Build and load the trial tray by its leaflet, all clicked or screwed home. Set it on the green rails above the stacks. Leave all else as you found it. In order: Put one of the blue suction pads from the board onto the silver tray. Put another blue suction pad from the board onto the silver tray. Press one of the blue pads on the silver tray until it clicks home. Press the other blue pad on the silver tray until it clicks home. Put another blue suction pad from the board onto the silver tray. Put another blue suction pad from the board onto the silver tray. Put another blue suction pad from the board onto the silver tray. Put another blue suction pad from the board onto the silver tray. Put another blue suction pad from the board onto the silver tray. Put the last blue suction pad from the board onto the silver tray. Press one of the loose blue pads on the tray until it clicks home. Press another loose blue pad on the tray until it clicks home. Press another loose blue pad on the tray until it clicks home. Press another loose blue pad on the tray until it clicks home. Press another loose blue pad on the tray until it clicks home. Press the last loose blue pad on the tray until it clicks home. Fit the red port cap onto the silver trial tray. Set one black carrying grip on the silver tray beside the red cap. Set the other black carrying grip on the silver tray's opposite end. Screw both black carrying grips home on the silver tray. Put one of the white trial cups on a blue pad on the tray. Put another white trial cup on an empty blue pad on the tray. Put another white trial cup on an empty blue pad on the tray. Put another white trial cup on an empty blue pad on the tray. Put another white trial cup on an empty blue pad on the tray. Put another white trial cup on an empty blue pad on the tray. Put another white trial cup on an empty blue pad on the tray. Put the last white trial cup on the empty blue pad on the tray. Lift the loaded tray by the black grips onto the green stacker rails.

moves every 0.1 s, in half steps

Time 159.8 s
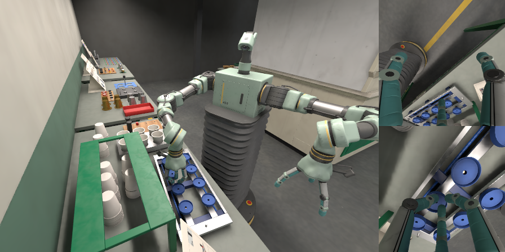C530 R489651396500600500585500552016t500484647i513508647m486508647e472587467 L604621358500600500518500402142t500582647i571459647m429459647e668567388

R462504603
R470520584
R481532553
R492542525
R499548508
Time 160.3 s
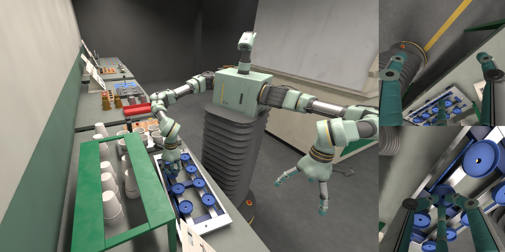C530 R483654412500600500585500552016t500484647i513508647m486508647e461590480 L604621358500600500518500402142t500582647i571459647m429459647e668567388

R498542504
R501532504
R501514504
R501484504
R495464519m500500501
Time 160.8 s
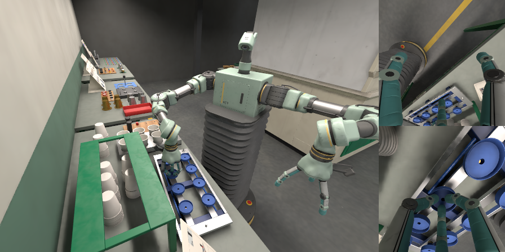C530 R483657413500600499585501552015t500484646i513508646m486508646e462591480 L605621358500600500518500402142t500582647i571459647m429459647e668567388

R484456547i501501501
R472456577
R467474599e448492583
R463488604e452504590
R461504601
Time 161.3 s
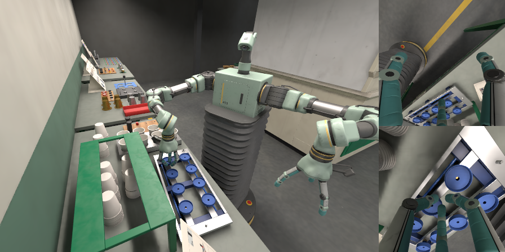C530 R479651424500600500585500552016t500484647i514508647m486508647e453587492 L604621358500600500518500402142t500582647i571459647m429459647e668567388

R467518580
R479532550
R492542525
R499548508
R501544504
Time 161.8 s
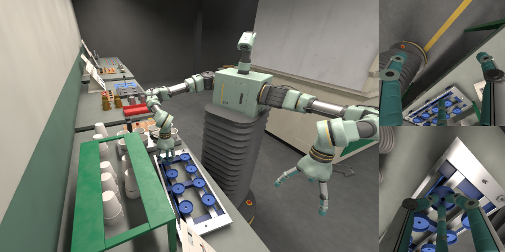C530 R474657436501600500585500552016t500484647i514508647m486508647e450591502 L604621358500600500518500402142t500582647i571459647m429459647e668567388

hold
hold
hold
hold
R501500504t500496501i502501501m497502501
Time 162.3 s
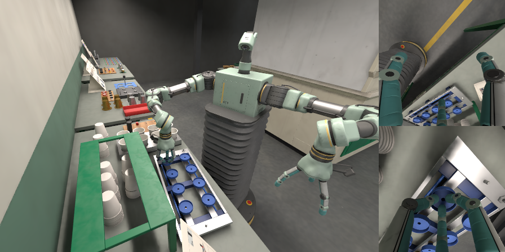C530 R474657436500600499585500552016t500485646i514508646m487508646e450592502 L605621358500600500518500402142t500582647i571459647m429459647e668567387

R498470507t500495501m496502501
R491444520i503501501
R479424538t500494500i504502500m495503500
R462432571t500495500i505503500m495503500
R447450600m496502500
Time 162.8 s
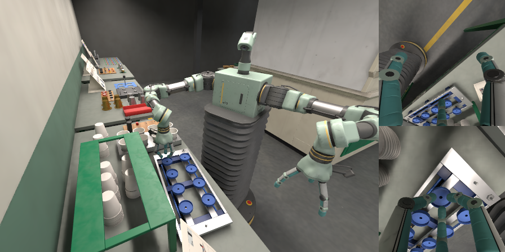C530 R471648440500600500585500552027t500478647i518510647m481511647e447586507 L604621357500600500518500402142t500582647i571459647m429459647e668567388

R432468616m498501500
R424478623
R426482624
R426484624
R427486626
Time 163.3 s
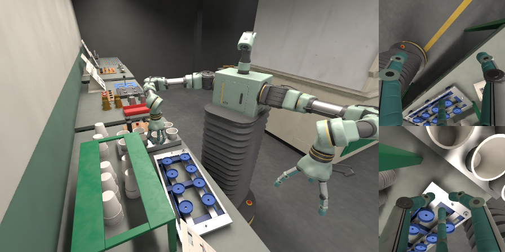C530 R458644461500600500585500552032t500476647i521512647m479512647e442581533 L604621358500600500518500402142t500582647i571459647m429459647e668567388

R427488626
R425492627
R425494627
R425498627
R425498627
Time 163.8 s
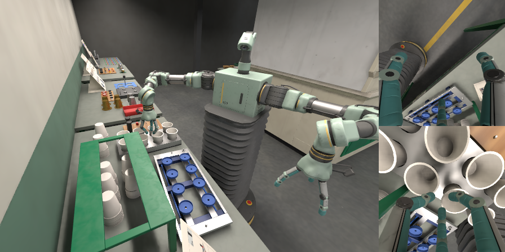C530 R443642486501600500585500552032t500476647i521512647m479512647e446577559 L604621358500600500518500402142t500582647i571459647m429459647e668567388

R427498626
R427498626
R427498626
R424500626
R426502624
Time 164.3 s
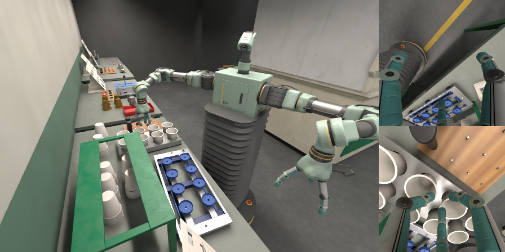C530 R426642514501600500585499552032t500476647i521512647m479512647e454575578 L604621358500600500518500402142t500582647i571459647m429459647e668567388

R427506626
R427508626
R427512626
R426516624
R427520623
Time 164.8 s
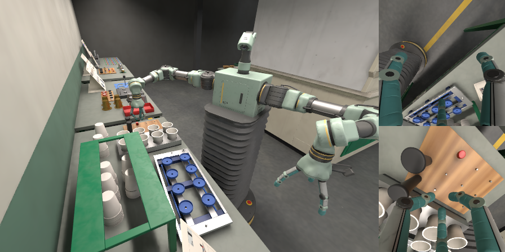C530 R411645538501600500585499552032t500476647i521512647m479512647e460574588 L604621358500600500518500402142t500582647i571459647m429459647e668567388

R430528621
R435538614
R452552587
R470558555
R487546526
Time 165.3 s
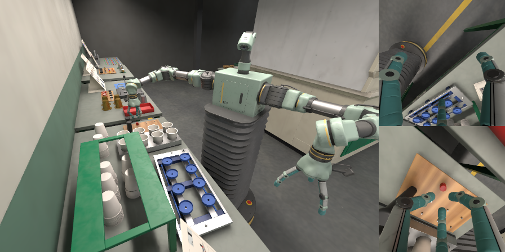C530 R399653559501600500585499552032t500476647i521512647m479512647e460575588 L604621358500600500518500402142t500582647i571459647m429459647e668567388

hold
hold
hold
R503498500
hold
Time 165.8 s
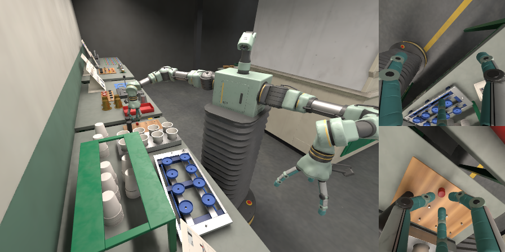C530 R398657560501600500585499552032t500476647i521512647m479512647e459576587 L604621358500600500518500402142t500582647i571459647m429459647e668567388

R502510499
R503530497
R505548496
R503554497501500502500
R503546497t500506500i495497500m505497500
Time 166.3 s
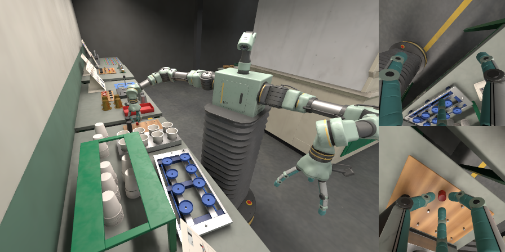C530 R399663559501600500585499552032t500476647i521512647m479512647e458577585 L604621358500600500518500402142t500582647i571459647m429459647e668567388

R503534500
R501518502t500506500i495497500
Rt500506500i495497500m505497500
Rt500506500i495497500m505497500
R503498500t500506500i495497500m505497500
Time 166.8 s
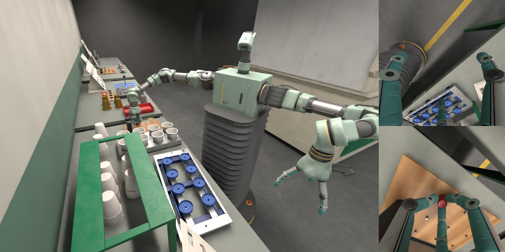C530 R398668559500600501585500552017t500484647i515508647m485509647e457578584 L604621358500600500518500402142t500582647i571459647m429459647e668567388

Rt500504498i494497497m506497497
Rt500512493i484491490m515491490
Rt500519488i475486482m524486483
Rt500521487i473485480m526485481
Ri474485481
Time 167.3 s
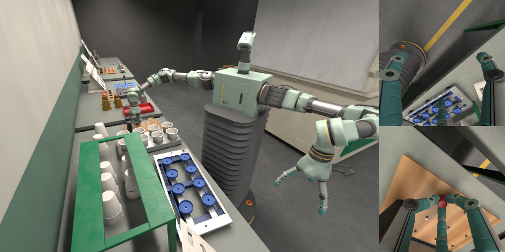C530 R399668559500600501585500552013t500487646i513508647m487508646e457579584 L604621358500600500518500402142t500582647i571459647m429459647e668567388

hold
R503496500
R504496499t500519489
hold
hold
hold
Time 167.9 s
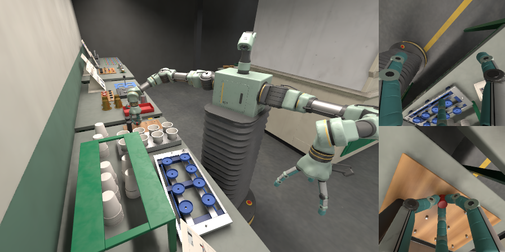C530 R399668559500600501585500552013t500487646i513508646m487508646e457578584 L604621358500600500518500402142t500582647i571459647m429459647e668567388

R500482500
R503466497
R512446490
R526432479
R550430457
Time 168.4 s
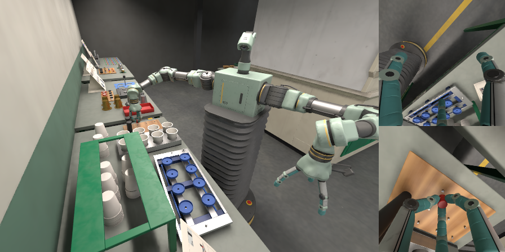C530 R401660557500600500585500552013t500487646i513508646m487508646e459576587 L604621358500600500518500402142t500582647i571459647m429459647e668567388

R571432435
R588440418
R595442413
R598446411
R599448412
